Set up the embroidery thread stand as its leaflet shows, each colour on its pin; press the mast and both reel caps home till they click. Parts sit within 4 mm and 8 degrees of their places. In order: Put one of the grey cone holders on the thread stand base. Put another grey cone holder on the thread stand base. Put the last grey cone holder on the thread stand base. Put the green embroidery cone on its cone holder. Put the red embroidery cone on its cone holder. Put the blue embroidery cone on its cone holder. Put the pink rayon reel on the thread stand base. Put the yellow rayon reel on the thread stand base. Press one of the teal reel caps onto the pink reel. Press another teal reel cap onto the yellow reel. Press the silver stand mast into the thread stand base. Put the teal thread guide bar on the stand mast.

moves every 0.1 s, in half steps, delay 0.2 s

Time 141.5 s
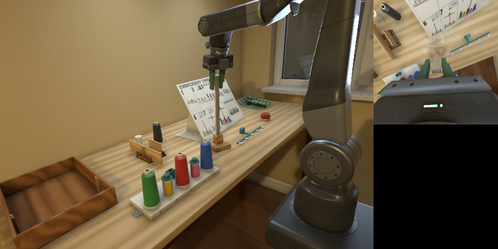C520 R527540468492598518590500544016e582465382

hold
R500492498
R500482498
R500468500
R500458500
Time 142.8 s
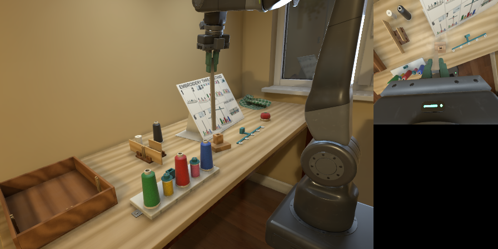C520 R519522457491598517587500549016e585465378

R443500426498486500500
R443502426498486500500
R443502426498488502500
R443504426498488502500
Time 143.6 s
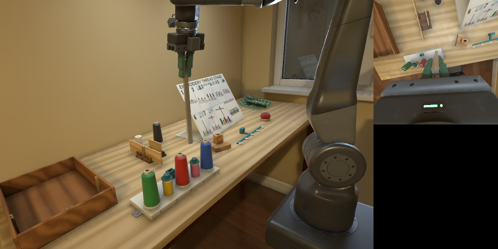C520 R493522424488598515576499565016e584465377

R443522426500488500500
R452530437500490500500
R468532460
R487528482498498502500
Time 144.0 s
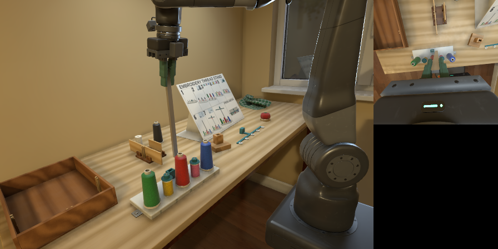C520 R481527408487598514570499571016e578465376

R497520495
R502512500
R502504500
hold
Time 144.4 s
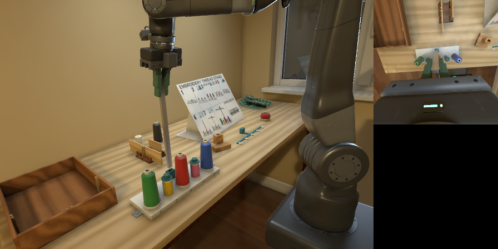C520 R479532406486598513569501572016e576465376

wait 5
R502498502
hold
hold
R502500500
hold
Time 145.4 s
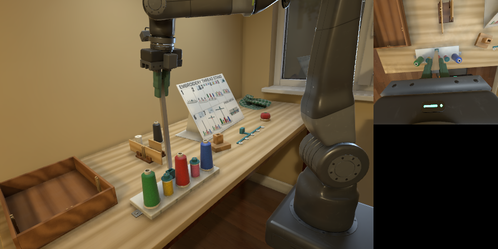C520 R479532406486598513569501572016e576465376

hold
R502502500
R504508501502500500500
R504510501
R502508500
R500508500
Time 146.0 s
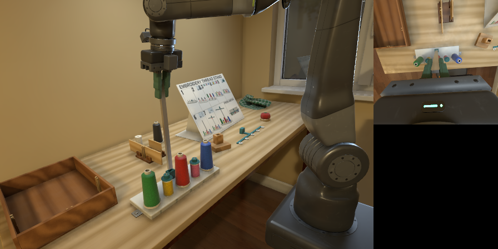C520 R480533406486598514569500572016e577465376

R502510500
R502510500
R502510500
R502510500
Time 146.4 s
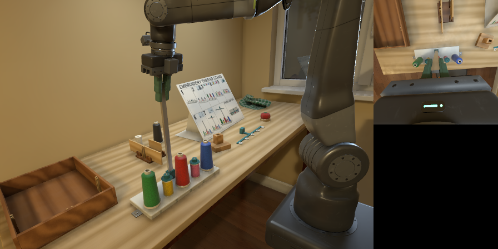C520 R479536406486598514569500572016e576465376

R502510500
R502510500
R502510500
R502510500
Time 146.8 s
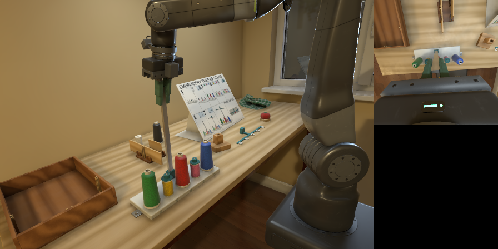C520 R479538406486598514569500572016e576465376

R502510500
R502510500
R502510500
R502510500
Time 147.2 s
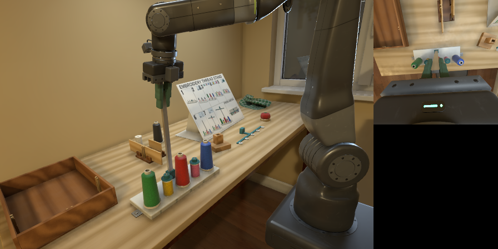C520 R479540406486598514569500572016e576465376

R502510500
R500516500500500498500
R500520500
R502524500
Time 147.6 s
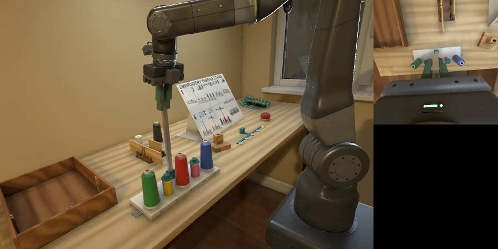C520 R479542406486598514569500572016e575465376

R502526500
hold
R502520500
R502516500
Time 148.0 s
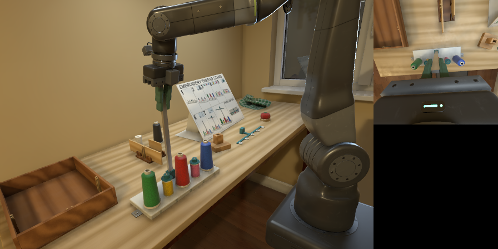C520 R479542406485598514569500572016e575465376

R502510500
R502506500
R502500500
R502496500
hold
hold
R502498500498500498510
R502500500
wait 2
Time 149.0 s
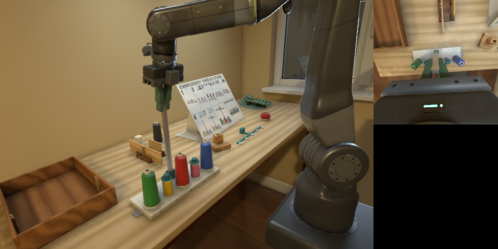C520 R479542406486598514569500572016e575465376

hold
R502500500500500500500
hold
hold
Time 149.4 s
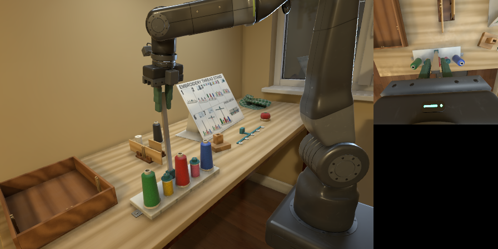C520 R479542406486598514569500572026e575465376

R502482500
R502462500
R502434500
R504418503
R511422510
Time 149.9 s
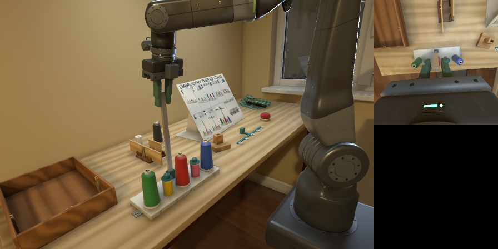C520 R479534406486598514569500572026e576465376

R521440522500500500523
R539464545502500500500
R556488566502500502500
R565508575502498502500
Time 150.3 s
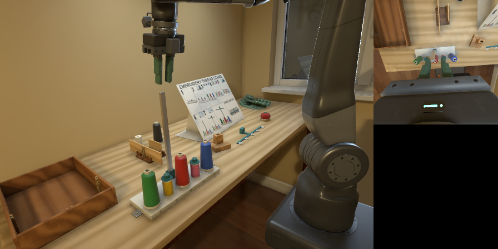C520 R484521412486598514569499572026e580465376

R567520576
R563528575502500500500
R561532573504500503500
R560532569
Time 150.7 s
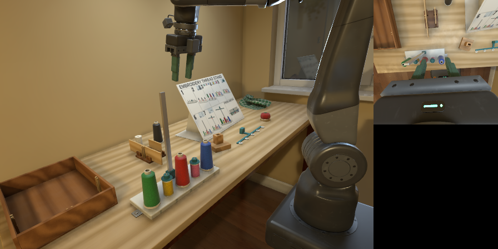C520 R498525428484598515569500573049e588464376

R558530566
R556530566504500501500
R554530564504498503500
R555530562
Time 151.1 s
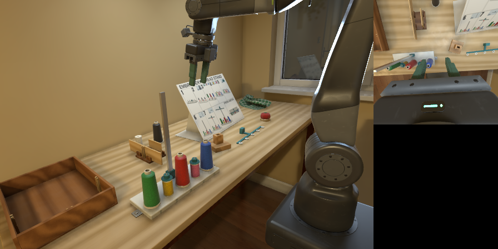C520 R510532443483597516568500573049e591464374

R552528563504500501500
R553530561504500501500
R553528561504500503500
R552530563
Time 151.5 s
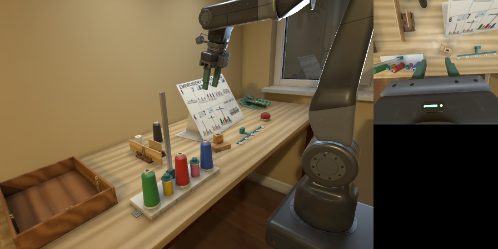C520 R522538457481597517568500574049e589464375

R552530563502498500500
R554530564502498500500
R556530566504500503500
R558530566504500503500
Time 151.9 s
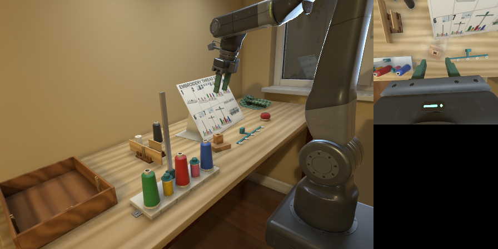C520 R533545471479596518567500575049e585465380

R560532569
R559538571502500500500
R559544571504500503500
R556556566
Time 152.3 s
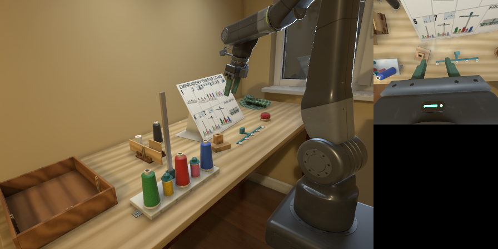C520 R546552486477595519566501575049e582466390

R553566559504498501500
R545578550504498501500
R536588540
R524596528502500502500
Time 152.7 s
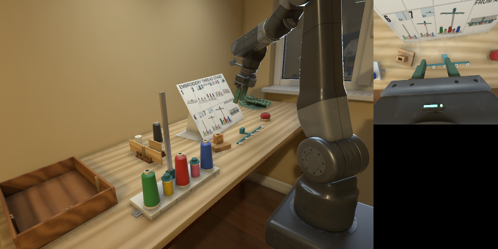C520 R557567499475595521566500576049e580469404

R515596519
R509582510502500500500
R504566501502500500500
R500542498
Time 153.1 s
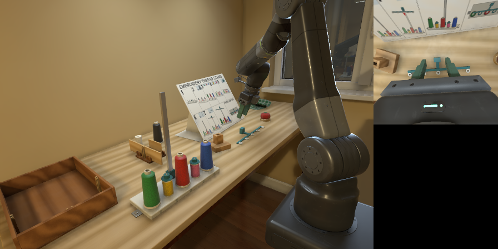C520 R561587504474594521565501576049e578474419

R500520498
R500506498
hold
hold
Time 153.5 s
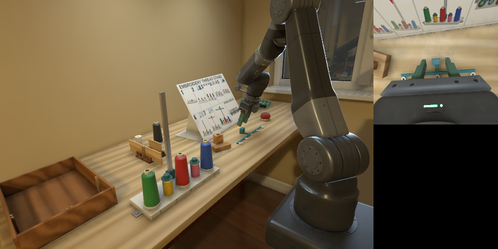C520 R562593505474594522565500576049e577476422

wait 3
R499498496
R497498495
hold
hold
R500498498
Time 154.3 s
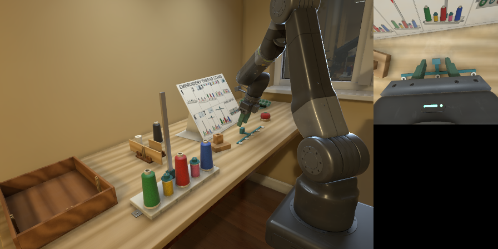C520 R561593504474594522565500576049e577476422

hold
R500508498
R500520498
R500532498
R500536498502500500500
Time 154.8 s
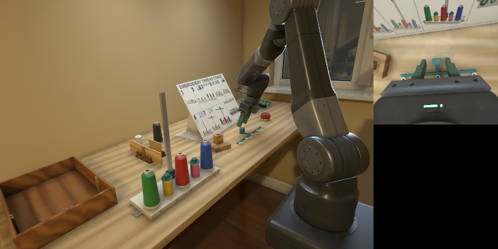C520 R561596504474594522565500576049e577476423

R500528498
R500516498
R500506498
hold
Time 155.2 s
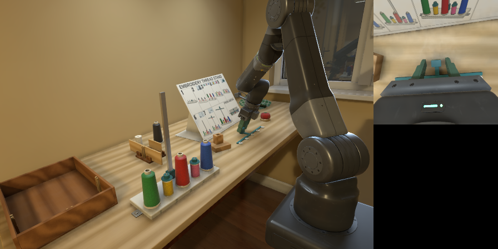C520 R561602504474594523565500576049e576478427

hold
R498498498500500500460
R498498498500500500460
R500498498500500500460
hold
R500498498500500500472
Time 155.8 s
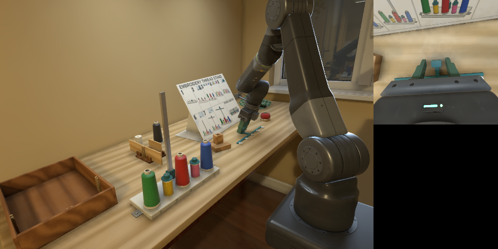C520 R561602504474594522565500576028e576479427

hold
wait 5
R501486496
R497470493
R490450476
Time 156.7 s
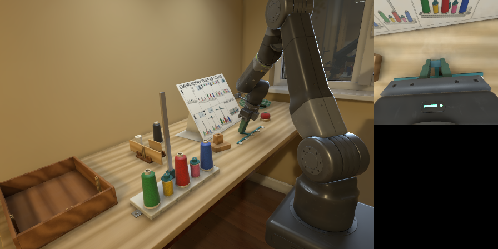C520 R561602504474594522565500576024e576478427

R481436456500502500500
R474430439
R468432426
R464436421
